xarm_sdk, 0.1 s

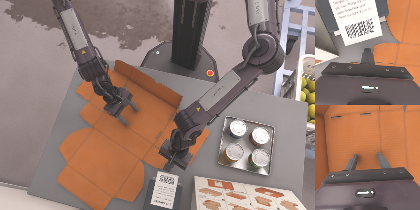R 542 -11 18, 8 48 -88, 99 -15 0, 60. L 664 220 30, 34 -5 -94, -15 -99 0, 0. Base. Camera 833 269 1119, -32 -17 -93, -42 91 -2
right.set_servo_cartesian([542.0, -10.7, 18.0, 179.8, -28.9, 81.4])
right.set_gripper_position(462)
left.set_servo_cartesian([663.7, 219.7, 29.6, -179.7, -20.1, -9.0])
left.set_gripper_position(0)
base.move(0.0, 0.0, 0.0)

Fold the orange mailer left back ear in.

right.set_servo_cartesian([538.0, -11.3, 4.2, 180.0, -28.1, 81.4])
right.set_gripper_position(464)
left.set_servo_cartesian([663.5, 220.0, 27.8, -179.8, -20.0, -8.9])
base.move(0.1, 0.0, 0.0)
